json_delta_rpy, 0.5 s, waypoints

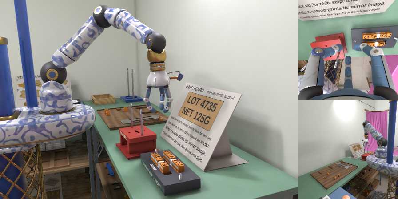R 447 -310 203, 4 1 -100, -57 -82 -3, 34, tips 0 -25 146, 22 12 146, -22 13 147. Base. Camera 102 -1217 422, 31 93 -18, 95 -32 -3

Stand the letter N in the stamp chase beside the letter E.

{"arm": {"position": {"x": 29.6, "y": 134.2, "z": 3.5}, "rotation": {"roll": -0.3, "pitch": 0.8, "yaw": 17.1}, "thumb": {"thumb_x": 0.0, "thumb_y": 0.8, "thumb_z": 0.5}, "index": {"index_x": -0.3, "index_y": 0.0, "index_z": -0.1}, "middle": {"middle_x": 0.0, "middle_y": 0.1, "middle_z": 0.0}}, "base": {"forward": 0.0, "left": -0.5, "turn_left": 0.0}}
